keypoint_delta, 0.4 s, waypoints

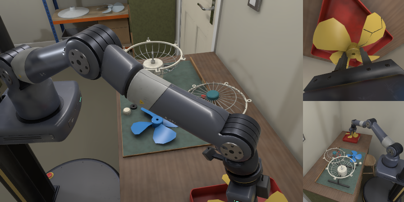R 205 540 249, 27 95 -15, 50 -1 87, 40. Base. Camera 1465, -3 64 77, 100 4 0

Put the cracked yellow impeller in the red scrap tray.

R503501497502499507493500490
